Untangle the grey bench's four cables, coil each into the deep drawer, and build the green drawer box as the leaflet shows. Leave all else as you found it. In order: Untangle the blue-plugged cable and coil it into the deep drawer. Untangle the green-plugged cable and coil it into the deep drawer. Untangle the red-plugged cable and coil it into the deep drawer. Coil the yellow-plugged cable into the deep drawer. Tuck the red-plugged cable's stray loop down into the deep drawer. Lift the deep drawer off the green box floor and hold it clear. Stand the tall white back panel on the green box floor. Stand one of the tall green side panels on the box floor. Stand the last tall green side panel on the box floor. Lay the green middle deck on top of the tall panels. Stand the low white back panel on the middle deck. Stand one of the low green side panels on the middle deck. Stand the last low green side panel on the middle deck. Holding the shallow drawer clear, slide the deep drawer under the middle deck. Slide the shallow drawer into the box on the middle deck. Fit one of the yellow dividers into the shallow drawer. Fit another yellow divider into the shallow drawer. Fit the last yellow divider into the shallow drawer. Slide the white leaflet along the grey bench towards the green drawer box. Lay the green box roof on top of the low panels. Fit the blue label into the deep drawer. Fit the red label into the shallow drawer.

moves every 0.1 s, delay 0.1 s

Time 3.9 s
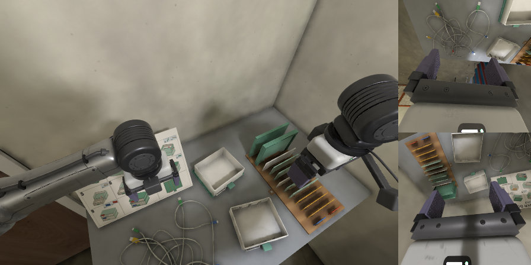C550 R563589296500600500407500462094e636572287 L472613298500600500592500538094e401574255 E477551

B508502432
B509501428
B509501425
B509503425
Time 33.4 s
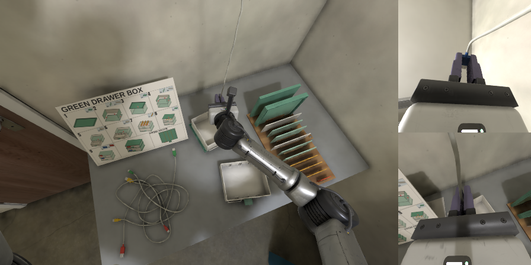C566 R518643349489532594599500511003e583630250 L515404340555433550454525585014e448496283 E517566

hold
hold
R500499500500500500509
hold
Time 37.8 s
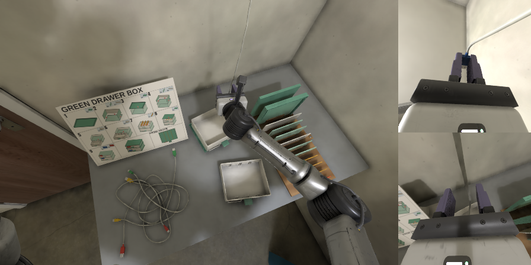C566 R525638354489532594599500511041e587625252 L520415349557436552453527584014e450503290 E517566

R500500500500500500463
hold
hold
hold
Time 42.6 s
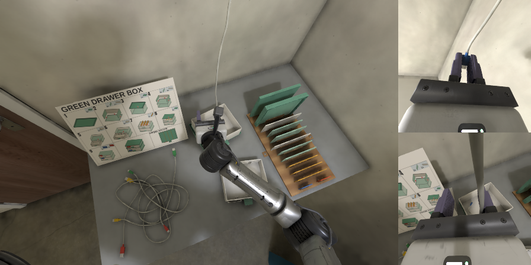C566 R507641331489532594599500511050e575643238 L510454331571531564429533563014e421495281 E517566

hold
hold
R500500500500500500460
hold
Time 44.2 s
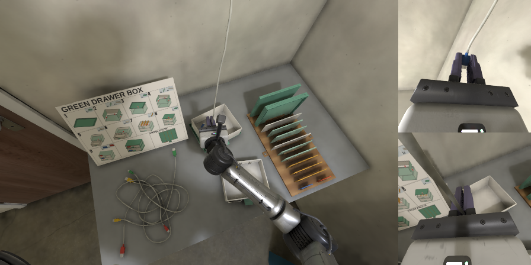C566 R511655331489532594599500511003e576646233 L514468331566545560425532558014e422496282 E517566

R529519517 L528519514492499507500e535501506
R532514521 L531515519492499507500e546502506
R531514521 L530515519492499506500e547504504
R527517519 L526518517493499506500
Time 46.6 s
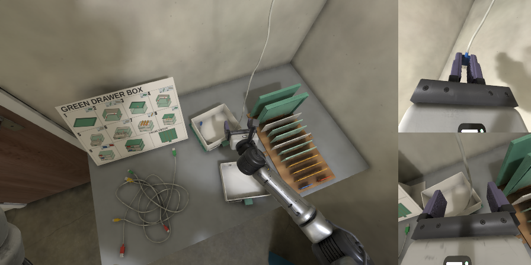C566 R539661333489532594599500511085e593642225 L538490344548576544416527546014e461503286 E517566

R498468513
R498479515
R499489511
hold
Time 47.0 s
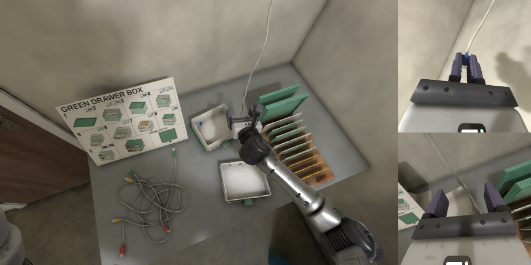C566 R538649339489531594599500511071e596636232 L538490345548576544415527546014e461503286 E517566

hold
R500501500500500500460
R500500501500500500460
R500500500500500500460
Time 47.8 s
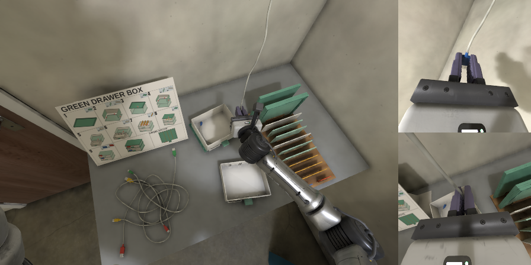C566 R538649339489531594599500511003e596635233 L538490344548576544416527546014e461503286 E517566

hold
hold
hold
R502511505 L503511505497497500500
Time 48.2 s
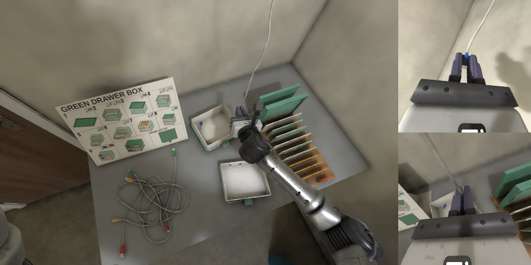C566 R538649339489531594599500511003e596635233 L538490344548576544416527546014e461503286 E517566

R505522510 L505523509494494500500
R507529508 L506530507493493500500e497507509
R506531506 L505531504494493500500e492506509
R500530509 L500530508494493500500e492508511
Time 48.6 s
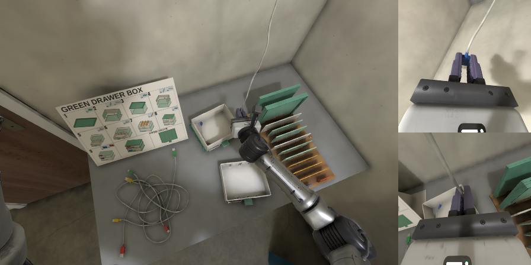C566 R540659342489531594599500511003e593637233 L540500347545579542412531536014e462506289 E517566

R492526514 L493527514493493500500e494510511
R485518523 L485519521493493500500e496511509
R481514527 L480515526493493500500e499512508
R481513526 L480513524494493500500e499510508
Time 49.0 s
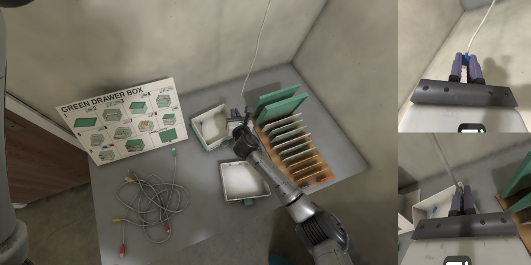C566 R536669350489531594599500511003e584641236 L536511354541583538409534524014e459510293 E517566

R483515521 L483516519494493500500e498509508
R487517516 L487517515493493500500e499510506
R491515513500500500522 L490516512494493500500e500508506
R495509507 L494509506497496500500
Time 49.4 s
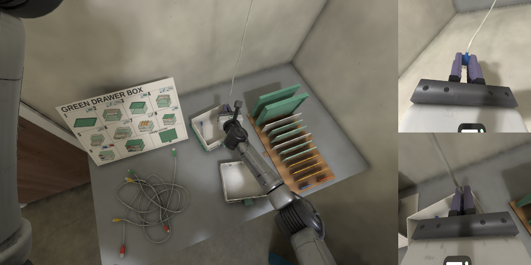C566 R529676359489531594599500511003e570641243 L529518362537587533407536510014e459514297 E517566

hold
L500500500
hold
R500500500
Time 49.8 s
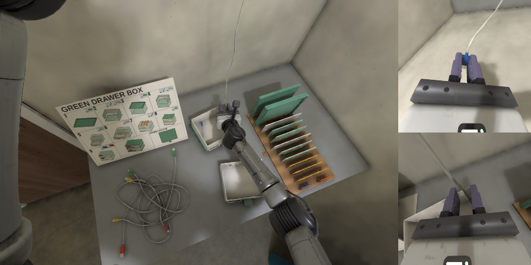C566 R529677360489531594599500511025e566641245 L528520363536587533407536508014e458515298 E517566

R500499499500500500540
R503492491500500500540
R505483484500500500540
R505471487500500500540
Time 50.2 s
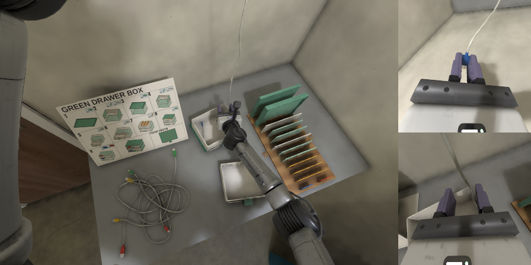C566 R529675358489531594599500511047e568641243 L528520363536587533407536508014e458515298 E517566

R501460494500500500533
R500455500
R500454502500500500480e518484510
R499457508e511483514
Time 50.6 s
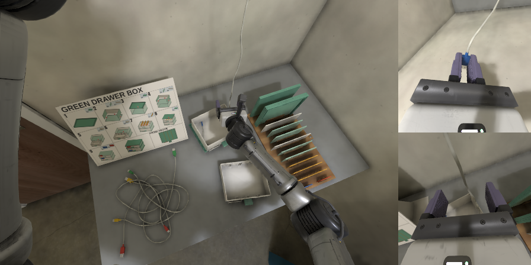C566 R530658355489531594599500511083e580637243 L528520363536587533407536508014e458515298 E517566

R498460514e506480519
R498469518e500482519
R497481518e496486516
R498492511e496492509
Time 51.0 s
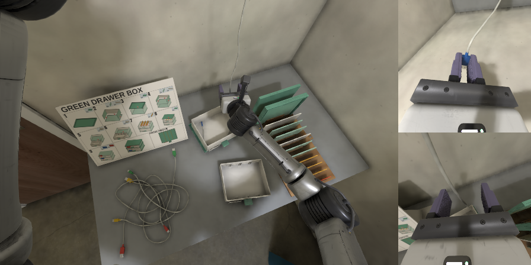C566 R529643361489531594599500511058e583629250 L528520363536587533407536508014e458515298 E517566

Re499498503
hold
R500500500500500500460
R500499500500500500460
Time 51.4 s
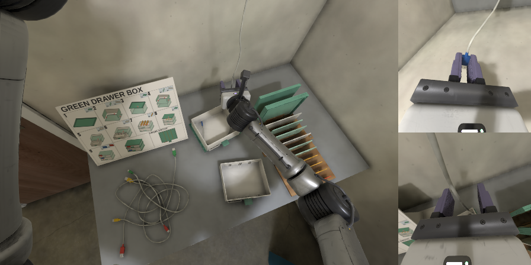C566 R529641363489531594599500511050e582627253 L528519363536587533407536508014e459515298 E517566

R500500500500500500460
hold
R500500500500500500460
R500500500500500500461
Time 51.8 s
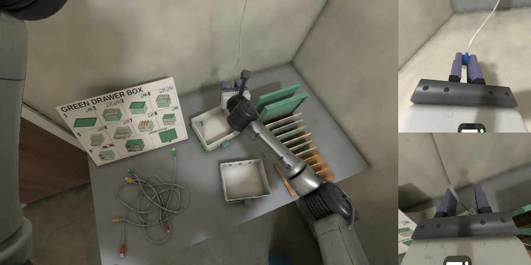C566 R529641363489531594599500511035e582627253 L528519363536587533407536508014e459515298 E517566

hold
hold
hold
hold
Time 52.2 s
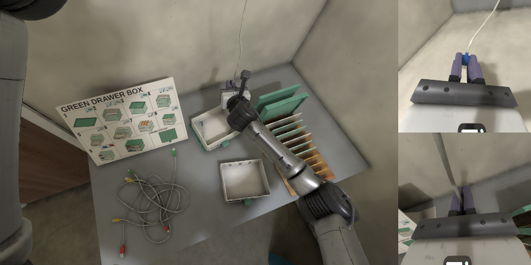C566 R529641363489531594599500511003e582627253 L528519363536587533407536508014e459515298 E517566

hold
hold
R496511506 L496512506497496500500
R494524512 L493524512495492501500
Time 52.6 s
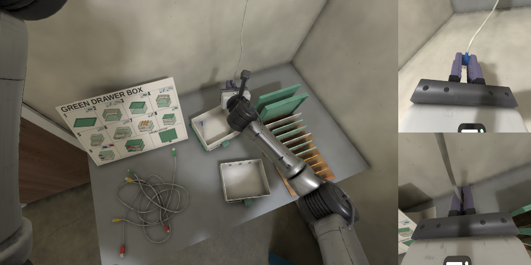C566 R529642363489531594599500511003e582627253 L528520364536587533407536507014e459515298 E517566

R494531512 L493531513494491501500
R496531509 L495532510494491501500
R491530501 L490531502494491501500e481506509
R482526492 L481527492495491501500e464499508
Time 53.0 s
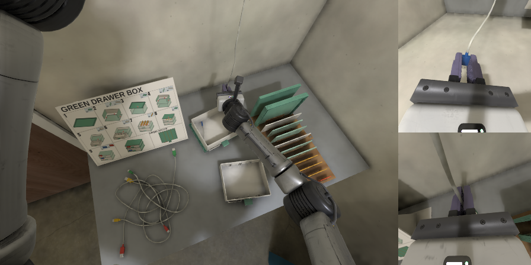C566 R527655368489531594599500511003e574630254 L525533368530591529406534491014e457521302 E517566

R473520484 L471519483495491501500e452495505
R469515479 L466515478494492501500e451495502
R469514479 L467514478493492500500e456496499
R472517481 L471517480493491500500
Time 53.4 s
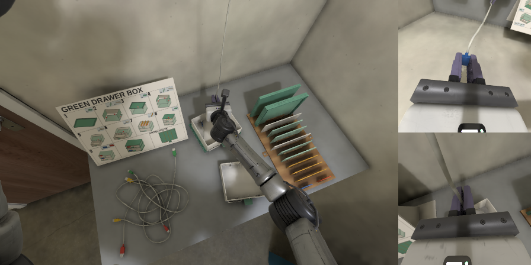C566 R515663360489532594599500511003e565637250 L513542361526593526408532476014e438520304 E517566

R476522483 L474521482494491501500
R478525485 L476524484494492501500
R481525488e478511488 L480525487493492501500
R486520491500500500522e481508491 L485521491494492501500
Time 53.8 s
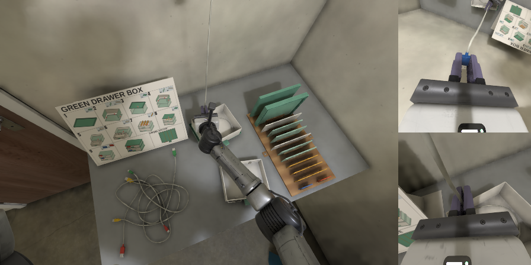C566 R504673353489531594599500511003e557643245 L502552354522595521412529461014e423521303 E517566

R493512496e490504495 L492511495497495501500
R498504499e497501499
L500500500
hold
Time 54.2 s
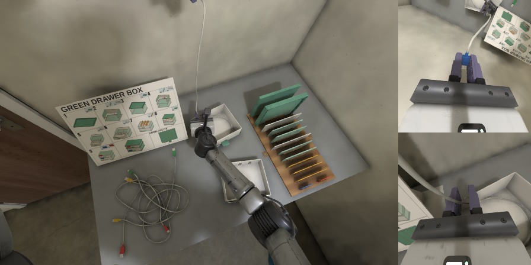C566 R501677352489532594599500511023e552645242 L499556352520596518415526455014e419522303 E517566

hold
R501499500500500500540
R501489498500500500540
R500476496501500500540
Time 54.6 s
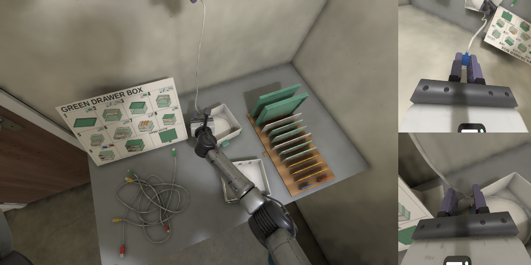C566 R501677351489532594599501511038e552645242 L499556352520596518415526455014e419522303 E517566

R500466497501500500540
R499460500500500500533
R499458504
R499459507500499500485
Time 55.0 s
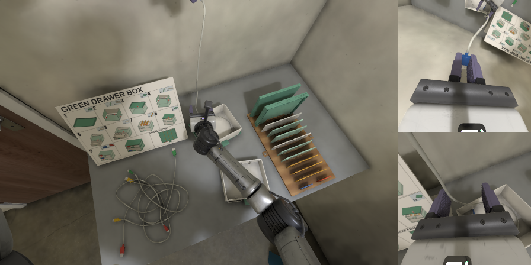C566 R501661351489532594599500511068e558643244 L499556352520596518415526455014e419522304 E517566

R499469511
R499480513500500500500
R498490509
hold
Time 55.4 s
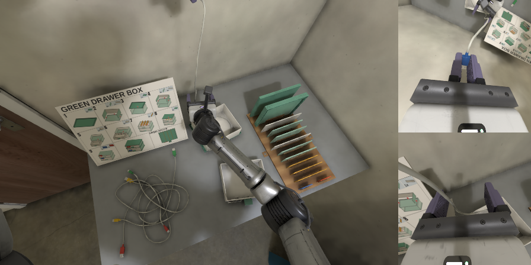C566 R501649355489532594599500512071e560638250 L499556352520596518415526455014e419522303 E517566

hold
R500500500500500500460
R500500500500500500460
R500500500500500500460
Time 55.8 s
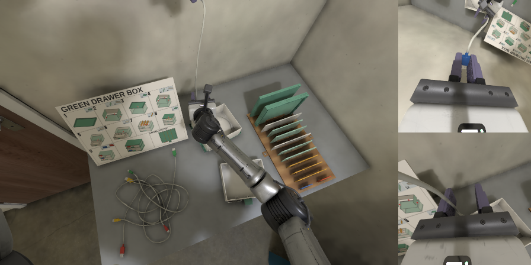C566 R501649356489532594599500512037e560637251 L499556352520596518415526455014e419522304 E517566

hold
hold
hold
hold
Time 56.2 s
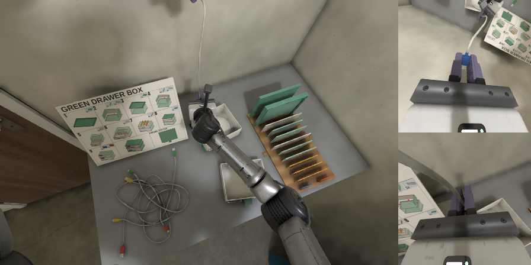C566 R501649356489532594599500512003e560637251 L499556352520596518415526455014e419522303 E517566

hold
hold
hold
R497511494 L496510495498496501500
R494522489 L492521491496492501500e491502500
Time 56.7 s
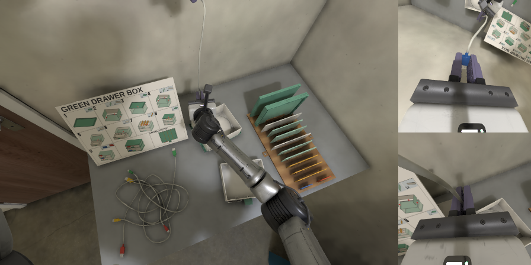C566 R501649355489532594599500512003e560637251 L499557351519596518415526454014e419522304 E517566

R492530488 L489529491496491502500e489506501
R493531492 L490530494496492502500e492507502
R499529491 L496530492496492502500
R506526485 L504525487496492501500
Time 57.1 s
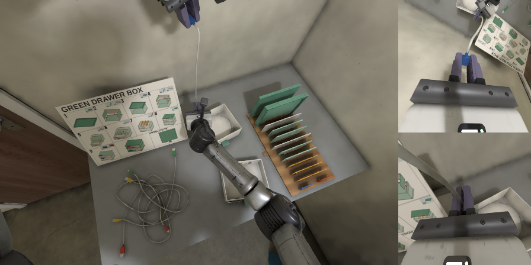C566 R498662351489532594599500512003e556642246 L494569348515598514421520442014e415525304 E517566

R515520477e512515476 L513519480496492502500
R520514472 L518514474497491502500
R520514474 L517513475497491502500
R517516479 L514515480496492501500e514497501
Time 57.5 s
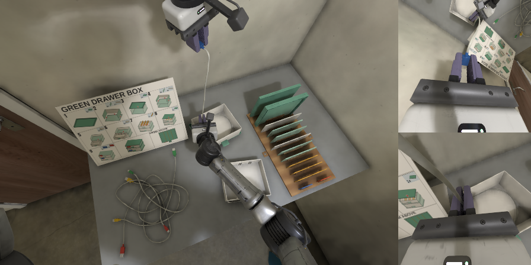C566 R504670341489532594599500512003e561648236 L500577339510599511429515431014e418525305 E517566

R513516484 L511516485496492501500
R510515487500500500522 L508514488496492502500
R505509492 L505509493
R501504497
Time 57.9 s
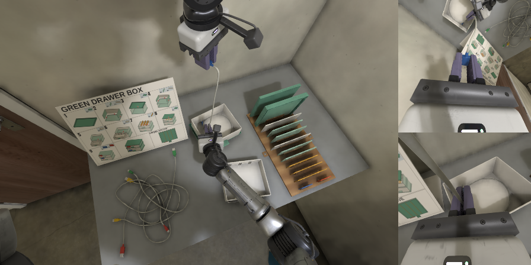C566 R510677334489532594599500512003e566651228 L505584332507600506437509423014e424525306 E517566

R500500501
hold
hold
hold
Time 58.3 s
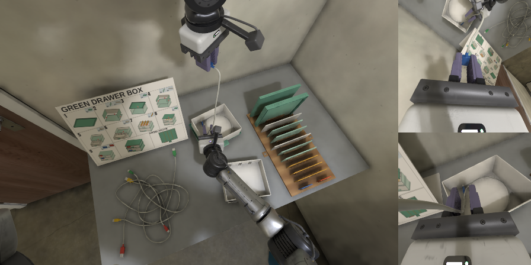C566 R510677334489532594599500512024e566651227 L505584332507600506437509423014e424525306 E517566

hold
R500499498500500500540
R500494490500500500540 L500500500500499500500
R500486482500500500540
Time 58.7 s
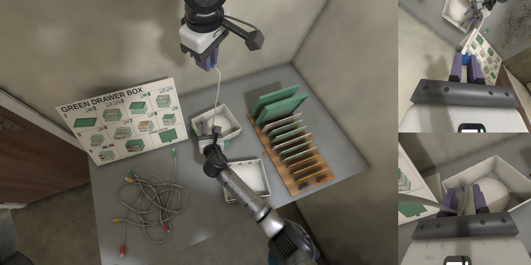C566 R510677333489532594599500512038e566651227 L505584332507600506437509423014e424525306 E517566

R499473484500500500540
R499462491500500500533
R500455498
R500455501
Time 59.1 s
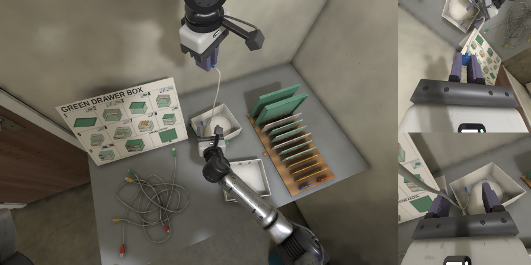C566 R509664327489532594599500512071e572651225 L505584332507600506438509422014e424525306 E517566

R499457506
R498458511500500500466
R498467515
R498479516
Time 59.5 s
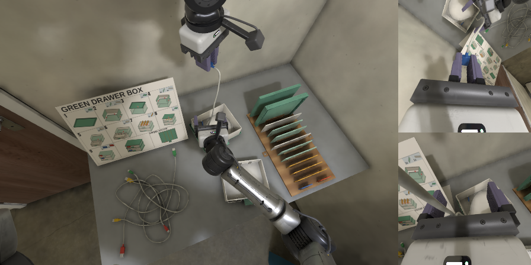C566 R509645330489532594599500512085e575646233 L505584332507600506438509422014e424525306 E517566

R499491510
R500497503
hold
R500500500501500500460
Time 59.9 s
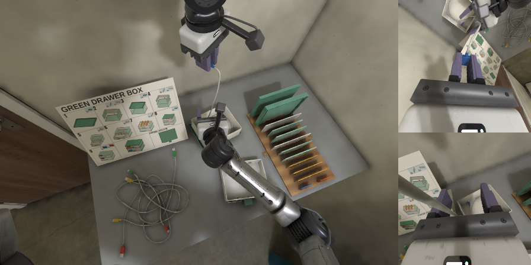C566 R509641334489532594599500512056e574643238 L505584332507600506438509422014e424525306 E517566

R500500500501500500460
R500500500500500500460
R500500500500500500466
hold
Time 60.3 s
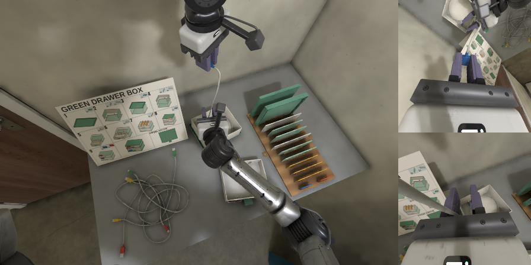C566 R509641334489531594599500512020e575643238 L505584332507600506438509422014e424525306 E517566

hold
hold
hold
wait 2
R503513501 L502512500500496500500
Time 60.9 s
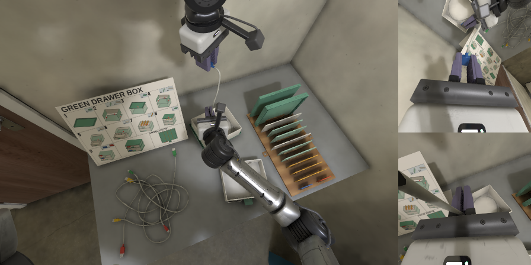C566 R509641334489531594599500512003e574643238 L505584332507600506438509422014e424525306 E517566

R505526501e498508489 L503525499499492500500
R504532498 L501532496498491501500
R502532497 L501531495498491501500e507508505
R509529503 L508528500499491501500
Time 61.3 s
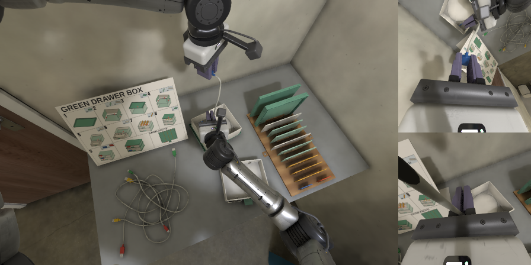C566 R510650334489531594599500512003e574646234 L505593332506600505445508417014e426528308 E517566

R519525510 L518524507499490501500
R529519517 L526518515498490501500
R533514521 L530513519498491501500
R531513521 L529513518499491501500
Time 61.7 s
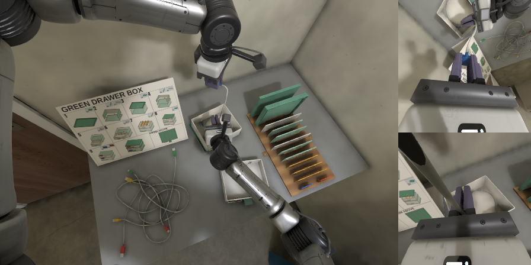C566 R517662338489531594599500512003e576646232 L512604334503600503458504409014e436534311 E517566

R527517518 L525516516499490501500e533513501
R523522515 L522521514499490501500
R521524514 L521523512499491501500
R518523512 L517523509499491500500
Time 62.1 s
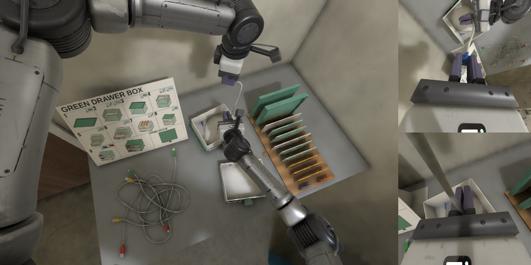C566 R530669346489531594599500512003e579644234 L524611342501600501472501404014e451541312 E517566

R513520508499500500522 L512519506499491500500
R506512503 L506511503
R502504501
L500500500
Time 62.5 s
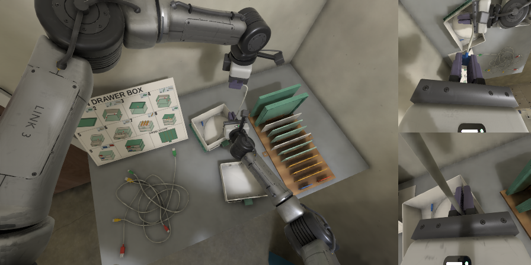C566 R536677350489532594599500512003e577644235 L529619344500600500483500401014e459548312 E517566

hold
hold
hold
hold
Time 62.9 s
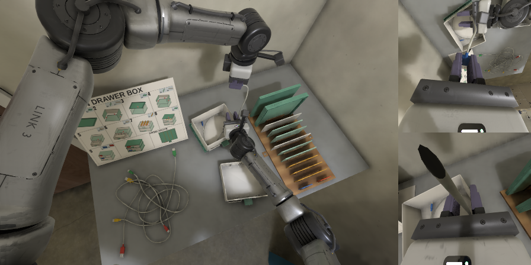C566 R536677350489532594599500512025e577644235 L529619345500600500483500401014e459548312 E517566

R501500498501500500540 L500500500500499500500
R502498487501500500540
R504495474501500500540
R505489466500500500540
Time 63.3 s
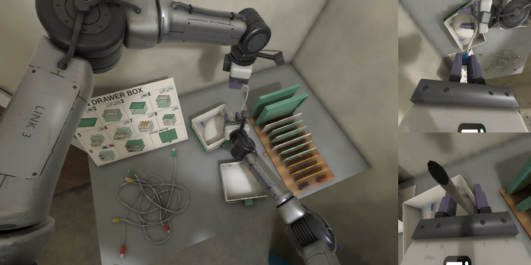C566 R536677348489532594599500512043e578645233 L529619345500600500484500401014e459548312 E517566

R505481467500500500533e524502474
R503468479
R500458494
R499454508
